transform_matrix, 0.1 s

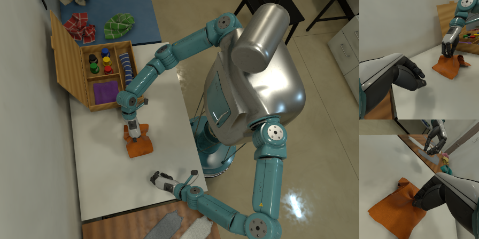R 504 18 66, 0 0 -100, 1 100 0, 0, tips 13 35 125, 18 50 125, 5 51 125. L 433 236 112, 4 -53 -85, -96 21 -18, 5, tips 15 -37 124, 21 -56 126, 4 -57 125. Base. Camera 531 404 1275, -20 -33 -92, -96 23 12
right matrix: -1.000 0.010 -0.001 0.504 0.010 1.000 -0.004 0.018 0.001 -0.004 -1.000 0.066; gripper: 0.000; thumb: 0.013 0.035 0.125; index: 0.018 0.050 0.125; middle: 0.005 0.051 0.125
left matrix: -0.275 -0.961 0.037 0.433 -0.823 0.215 -0.525 0.236 0.497 -0.175 -0.850 0.112; gripper: 0.005; thumb: 0.015 -0.037 0.124; index: 0.021 -0.056 0.126; middle: 0.004 -0.057 0.125
base: 0.000 0.000 0.000

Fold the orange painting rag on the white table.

right matrix: -1.000 0.011 0.000 0.505 0.011 1.000 -0.004 0.018 0.000 -0.004 -1.000 0.078; thumb: 0.017 0.057 0.116; index: 0.019 0.037 0.120; middle: 0.005 0.045 0.122
left matrix: -0.273 -0.961 0.040 0.433 -0.824 0.212 -0.525 0.236 0.497 -0.176 -0.850 0.112
